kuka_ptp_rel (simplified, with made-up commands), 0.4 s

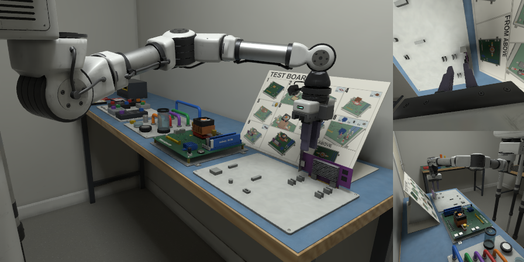R joints -22 104 97 80 75 86 33, 800 -188 101, -1 0 -100, 100 0 -1, 24. Torso joints 648. Base. Camera 147 -606 353, 55 79 -29, 82 -57 1

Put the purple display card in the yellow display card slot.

PTP_REL {A1 6.68, A2 -1.70, A3 1.33, A4 -7.96, A5 1.00, A6 0.13, A7 1.21}
